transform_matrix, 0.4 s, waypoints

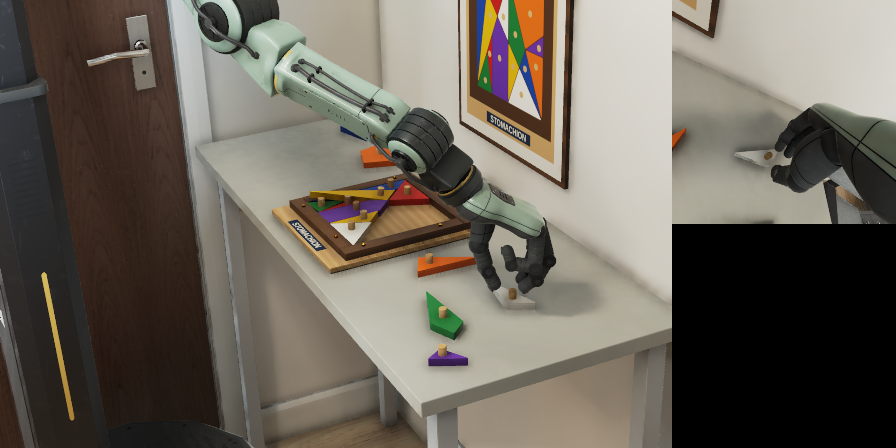R 448 -576 54, 0 0 -100, 90 -44 0, 22, tips 19 35 148, 31 77 150, 9 77 150, -14 48 80. Base. Camera -394 -1739 834, 40 81 -43, 88 -47 -6
matrix: 0.441 0.898 0.002 0.448 0.898 -0.441 0.002 -0.576 0.002 0.001 -1.000 0.054; gripper: 0.022; thumb: 0.019 0.035 0.148; index: 0.031 0.077 0.150; middle: 0.009 0.077 0.150; ring: -0.014 0.048 0.080
base: 0.000 0.000 0.000

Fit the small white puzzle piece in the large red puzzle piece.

matrix: 0.435 0.900 0.000 0.460 0.900 -0.435 0.002 -0.565 0.001 -0.001 -1.000 0.038; gripper: 0.009; thumb: 0.019 0.042 0.149; index: 0.031 0.067 0.150; middle: 0.009 0.067 0.150; ring: -0.014 0.049 0.079
